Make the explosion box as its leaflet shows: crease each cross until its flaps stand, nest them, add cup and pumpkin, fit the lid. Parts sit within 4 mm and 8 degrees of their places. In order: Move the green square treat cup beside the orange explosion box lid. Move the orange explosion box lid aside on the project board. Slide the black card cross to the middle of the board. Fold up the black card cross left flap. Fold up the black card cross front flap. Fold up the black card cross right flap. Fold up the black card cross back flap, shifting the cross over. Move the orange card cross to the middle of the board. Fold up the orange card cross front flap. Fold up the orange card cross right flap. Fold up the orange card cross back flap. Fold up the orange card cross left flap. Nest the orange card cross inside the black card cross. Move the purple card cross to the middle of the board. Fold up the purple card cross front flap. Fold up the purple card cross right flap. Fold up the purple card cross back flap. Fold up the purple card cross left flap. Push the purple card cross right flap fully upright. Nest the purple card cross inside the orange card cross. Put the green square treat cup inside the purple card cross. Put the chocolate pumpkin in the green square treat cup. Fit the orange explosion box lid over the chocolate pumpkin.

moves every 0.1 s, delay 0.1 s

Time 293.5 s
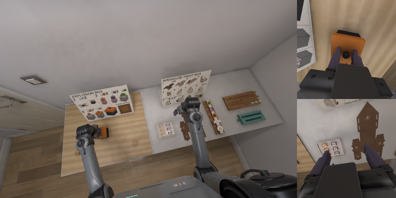C569 R559701298500600500598500520094e565652208 L401726264501600501521501402033e445653187

L500474500
L500465500
L501465500
L500471501
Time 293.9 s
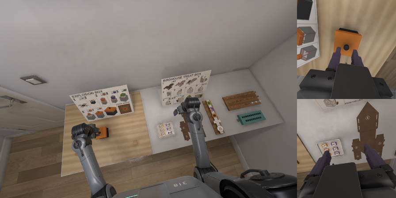C569 R559701298500600500598500520094e565652208 L401713264500600502521502402033e449652187

L500481500
L500492500
hold
hold
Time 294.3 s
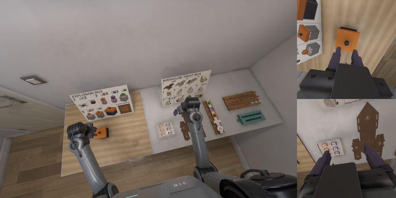C569 R559701298500600500598500520094e565652208 L401707264500600501521501402033e451652188

L500500500
hold
hold
hold
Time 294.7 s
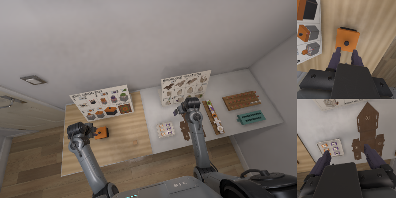C569 R559701298500600500598500520094e565652208 L401707264501600501521501402033e451652188

hold
hold
hold
hold
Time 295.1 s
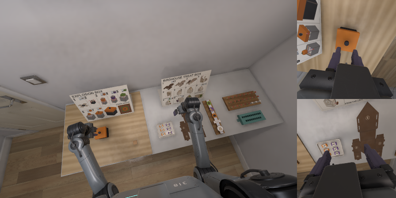C569 R559701298500600500598500520094e565652208 L401707264501600501521501402033e451652188

done
